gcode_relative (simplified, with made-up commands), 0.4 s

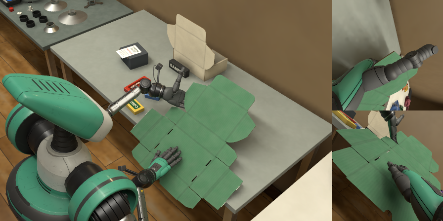R 457 21 732, 45 11 -89, 86 23 46, 31, tips 56 104 74, 26 142 99, 4 157 97, -18 147 95, -40 124 85. L 704 108 942, 17 -96 23, -75 2 66, 79, tips 123 -15 39, 21 -109 123, 4 -109 125, -13 -110 121, -29 -106 101. Base. Camera -232 -795 2066, 48 56 -68, 76 -65 1

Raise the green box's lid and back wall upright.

T1 G91 G1 X0.0 Y0.0 Z0.0 A0.0 B0.0 C0.0 S16.1
T1 M100 (index) 0.9 3.6 -4.2
T1 M100 (middle) 0.1 -1.5 1.5
T1 M100 (ring) 0.2 0.2 0.0
T2 G91 G1 X-38.9 Y-0.8 Z16.6 A8.1 B-11.8 C-6.1 S79.7
T2 M100 (index) 0.9 3.5 1.1
